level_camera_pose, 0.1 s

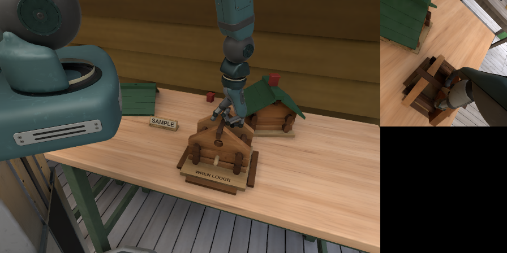R 95 399 608, -56 80 23, 73 60 -31, 8, tips 14 33 126, 22 72 99, 5 40 64. Base. Camera 1375, 1 57 82, 100 -2 0
R524600402444580523573560469008t500500500i500500500m500500500 B500500500

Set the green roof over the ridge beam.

R524598402444580523573560469005t501503499
